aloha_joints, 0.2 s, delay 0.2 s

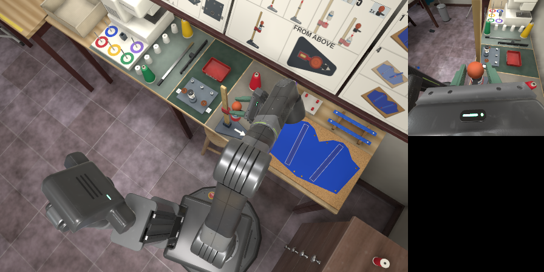R joints -80 34 81 57 81 65, -6 482 288, -83 7 -55, 7 100 2, 46. Torso joints 474. Base. Camera 118 80 1255, -20 25 -95, 94 31 -11
[-1.393, 0.587, 1.421, 0.998, 1.406, 1.126, 0.42, 0.474, 0.000, 0.000, 0.000]

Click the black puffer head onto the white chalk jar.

[-1.366, 0.586, 1.413, 0.989, 1.432, 1.120, 0.42, 0.474, 0.000, 0.000, 0.000]
